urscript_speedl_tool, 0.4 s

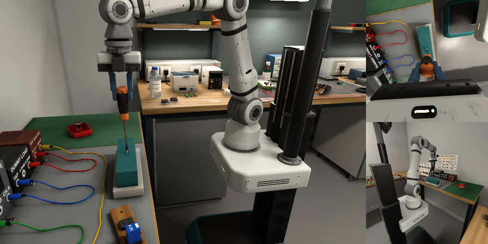R -169 211 678, 0 100 0, 99 0 13, 31. Base. Camera 481, 1 39 92, 100 -2 0

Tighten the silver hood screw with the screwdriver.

speedl(in_tool([0.000, -0.004, -0.001, 0.00, 0.00, -2.15]), a=5)
rq_move(206)
set_base([0.000, 0.000, 0.000])
